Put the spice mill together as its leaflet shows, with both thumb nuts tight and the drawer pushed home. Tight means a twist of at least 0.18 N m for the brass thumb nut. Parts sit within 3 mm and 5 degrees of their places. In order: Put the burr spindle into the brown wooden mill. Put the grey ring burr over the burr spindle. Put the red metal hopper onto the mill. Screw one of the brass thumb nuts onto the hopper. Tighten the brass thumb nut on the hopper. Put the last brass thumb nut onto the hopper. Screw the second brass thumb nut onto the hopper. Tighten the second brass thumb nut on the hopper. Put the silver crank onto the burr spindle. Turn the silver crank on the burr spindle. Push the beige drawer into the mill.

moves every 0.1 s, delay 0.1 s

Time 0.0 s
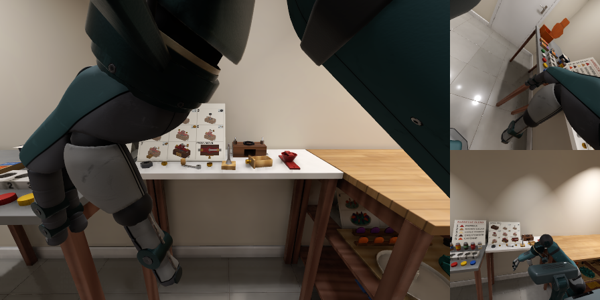C517 R477529277500600499405500532096t515488623i521606624m504606625e560545254 E498517

hold
R500499500
R500495500e500495500
R500490500e500490500
R500486500e501485500
R500482500e501482500
R500477500e499478500
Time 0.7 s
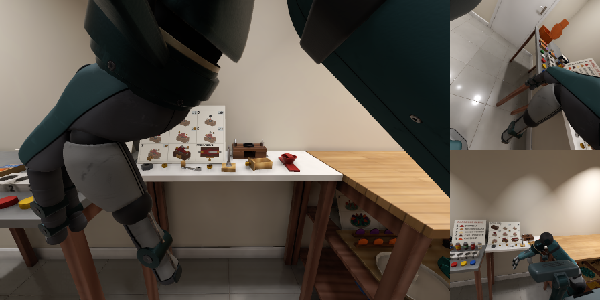C517 R477528277500600499405500532096t515488623i521606624m504606625e559544254 E498517

R500473500e496476501
R500473500e496476501
R500476500e498477501
R500478500e500478500
R500478500e500478500
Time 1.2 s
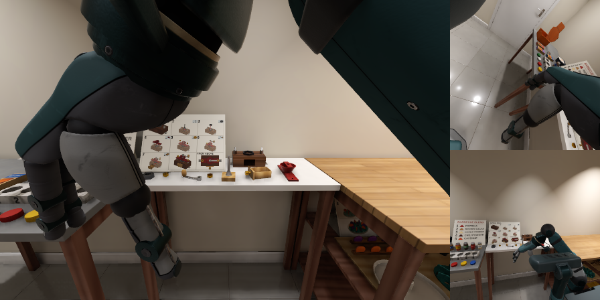C517 R477527277500600499405500532096t515488623i521606624m504606625e558545255 E498517

R500478500e500478500
R500477500e499478500
R500478500e500478500
R501478500e500478500
R501478500e501478500
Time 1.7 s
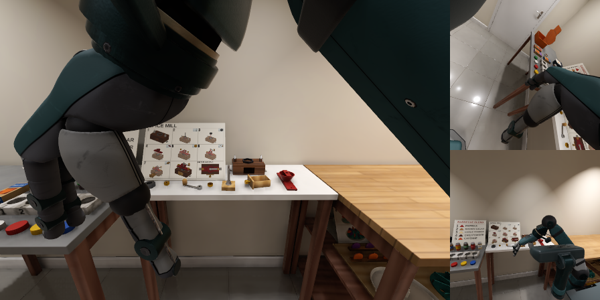C517 R477527277500600499405500532096t515488623i521606624m504606625e558544255 E498517

R500477500e500478500
R500478500e501478500
R500478500e500478500
R500479500e501478499
R500479500e501478500
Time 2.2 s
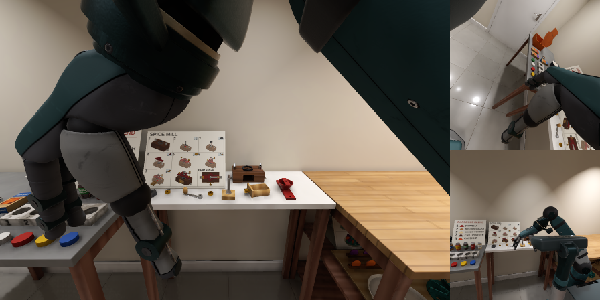C517 R477527277500600499405500532096t515488623i521606624m504606625e558544255 E498517

R500479500e501478500
R500478500e501478500
R500478500e500478500
R500477500e500478500
R500477500e500478500
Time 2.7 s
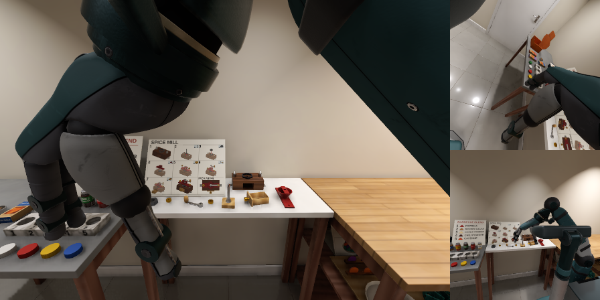C517 R477527277500600499405500532096t515488623i521606624m504606625e558544255 E498517

R500478500e501478500
R501478500e501478500
R500480500e502478499
R500484500e505479498
R500488500e505484498
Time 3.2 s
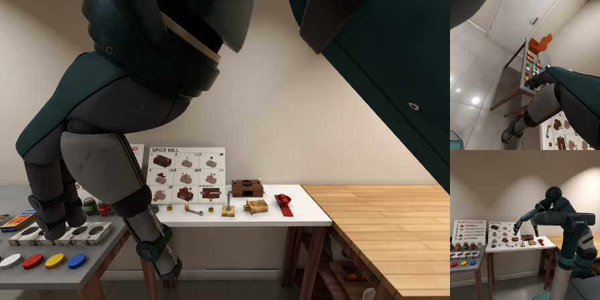C517 R477528277500600499405500532096t515488623i521606624m504606625e559544254 E498517

R500493500e502491499
R500497500
hold
hold
hold
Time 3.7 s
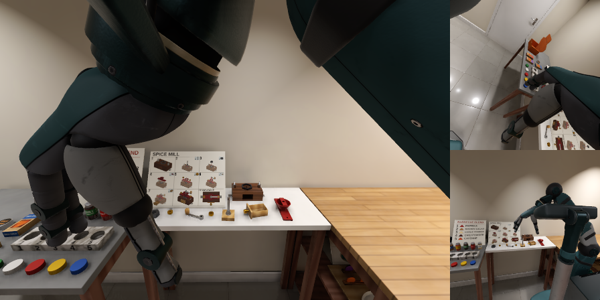C517 R477529277500600499405500532096t515488623i521606624m504606625e560545254 E498517

hold
R500498500
R500494500e500494500
R500489500e501488500
R500484500e501483499
R501480500e500480500
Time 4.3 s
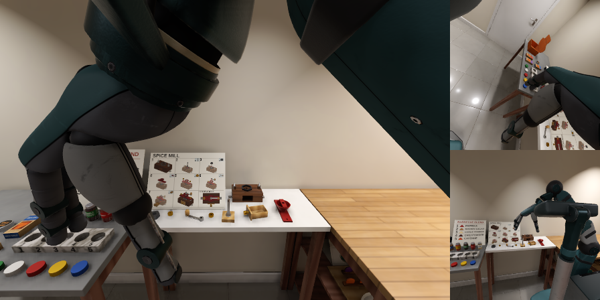C517 R477528277500600499405500532096t515488623i521606624m504606625e560545254 E498517

R500475500e497478501
R500472500e494477502
R500474500e496478501
R500478500e499478500
R500479500e501478500
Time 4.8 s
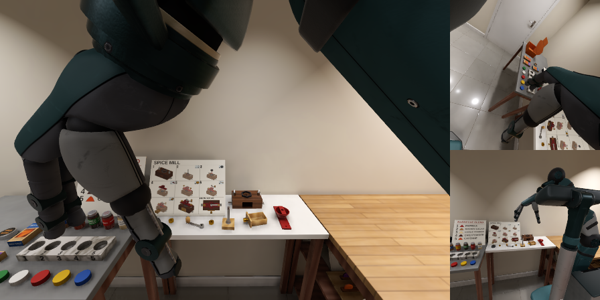C517 R477527277500600499405500532096t515488623i521606624m504606625e558545255 E498517

R500478500e500478500
R500477500e499478500
R500478500e500478500
R500478500e501478500
R500479500e502478499
